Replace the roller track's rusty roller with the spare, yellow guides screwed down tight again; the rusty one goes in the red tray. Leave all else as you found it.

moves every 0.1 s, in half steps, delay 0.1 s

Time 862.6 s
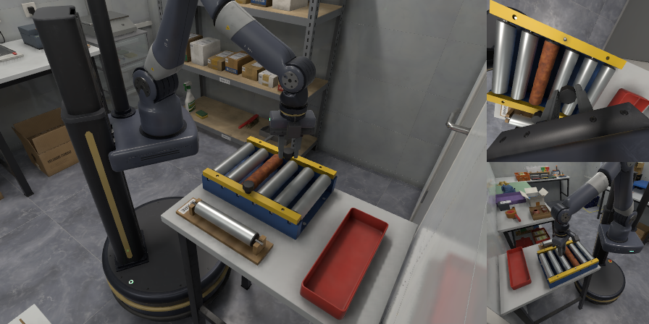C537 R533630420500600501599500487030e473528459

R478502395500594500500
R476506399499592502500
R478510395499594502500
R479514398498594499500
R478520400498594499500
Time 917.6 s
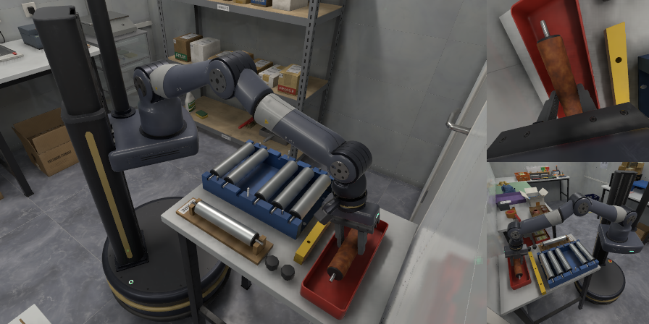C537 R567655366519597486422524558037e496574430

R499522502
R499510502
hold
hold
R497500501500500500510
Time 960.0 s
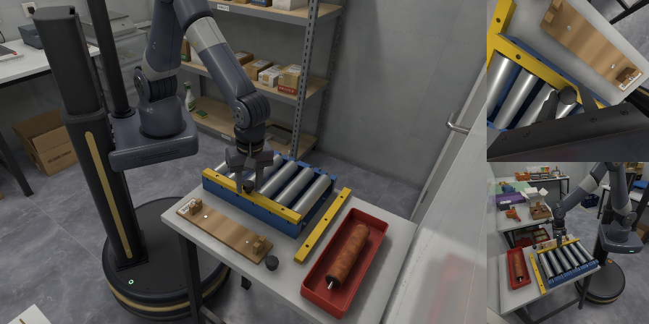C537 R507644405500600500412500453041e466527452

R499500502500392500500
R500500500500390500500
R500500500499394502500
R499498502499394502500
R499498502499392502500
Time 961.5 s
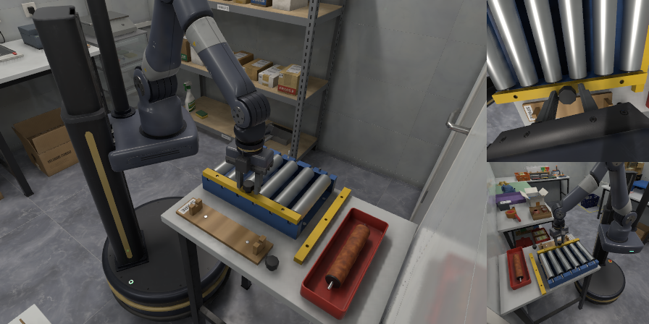C537 R507644405500600500588500453032e466527452

hold
hold
R500500500500528500500
R500500500501570498500
R500500500501598498500
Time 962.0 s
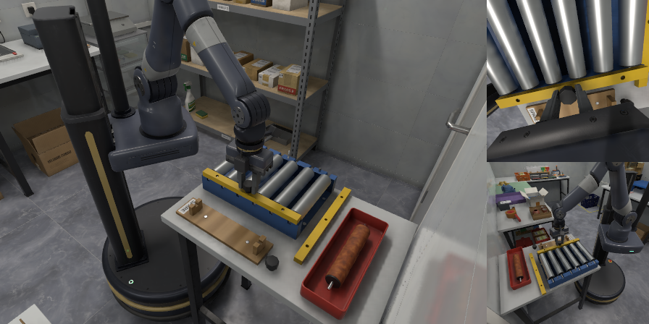C537 R507644405500600500581500441030e466527452

R500500500501608498500
R500500500501608498500
R500500500501608498500
R500500500501608498500
R500500500501610498500
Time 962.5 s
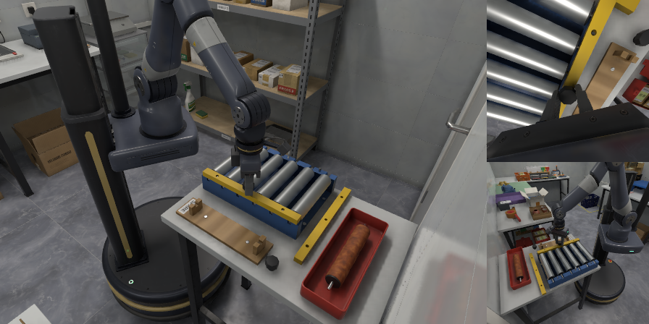C537 R507644405500600500485500401030e466527452

R500500500501608498500
R500500500501606498500
R500500500501608498500
R500500500499608497500
R500500500499608497500
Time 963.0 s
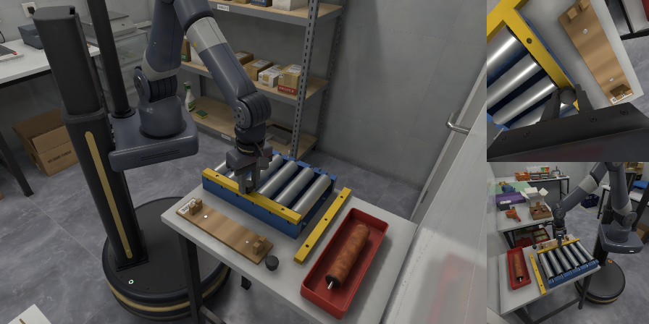C537 R507644405499600500408499460030e466527452

R500500500499606497500
R500500500500608496500
R500500500500608496500
R500500500500606496500
R500500500499606497500
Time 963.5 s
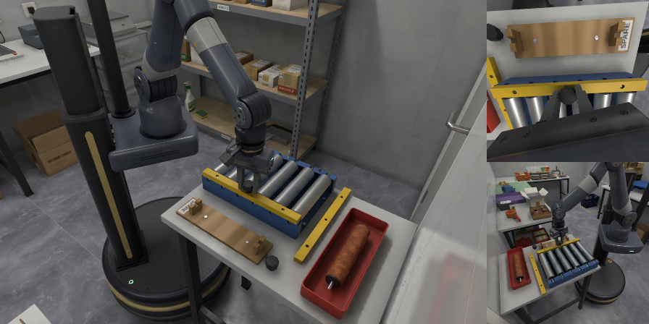C537 R507644405499600501412499547030e466528451

R500500500497606496500
R500500500497608496500
R500500500497608496500
R500500500496606498500
R500500500498606499500
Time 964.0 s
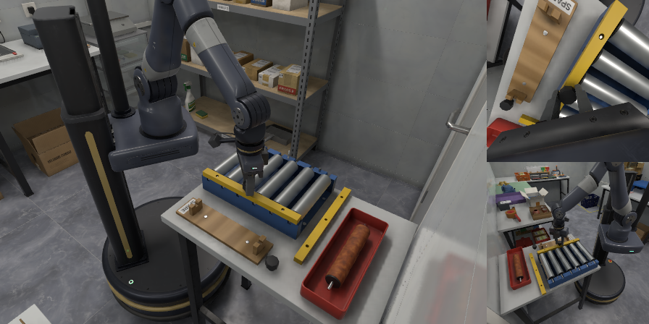C537 R507644405500600501502499600030e466527451

R500500500498606499500
R500500500498580499500
R500500500498536499500
hold
hold
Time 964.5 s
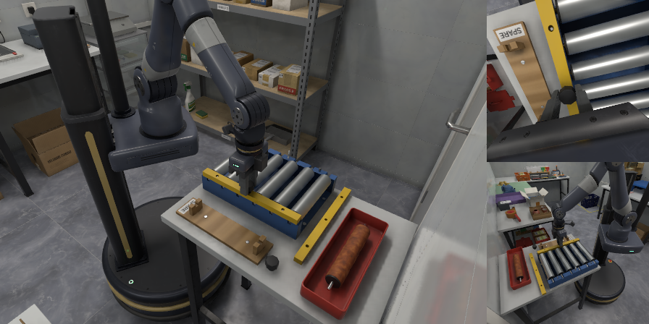C537 R507644405500600501554499584030e466527451

R500500500497500501511
hold
hold
hold
R500498500500490500500
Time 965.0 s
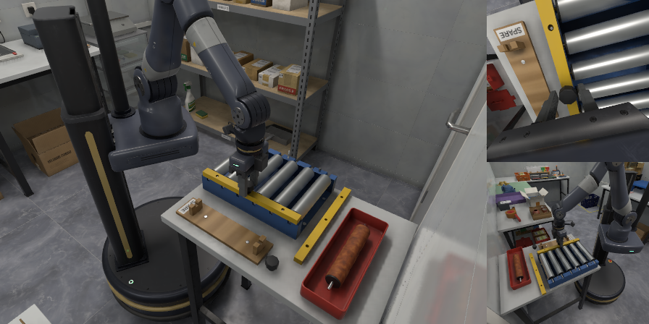C537 R507644405500600500554500584041e466527451

R500498500500452500500
R499500502500412500500
R499500502500394500500
R500498500499392502500
R500498500499394502500
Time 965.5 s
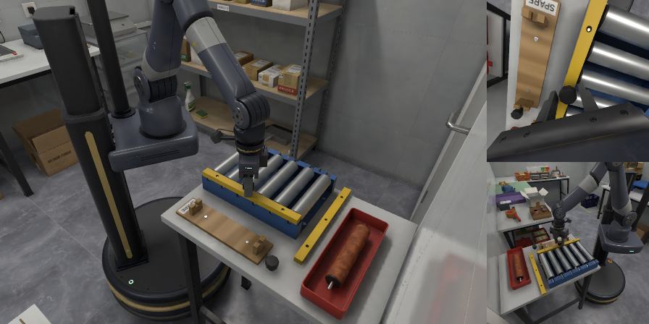C537 R507644405500600500483500599041e466527451

R499500502500394500500
R499500502500392500500
R499500502499390502500
R500500500499392502500
R500500500500394500500
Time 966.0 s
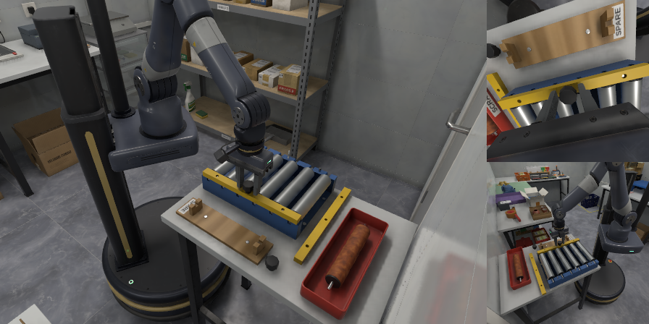C537 R507644405500600500408500539041e466527451

R499498502500394500500
R499498502499394502500
R500498500499394502500
R500500500500392500500
R499500502500392500500
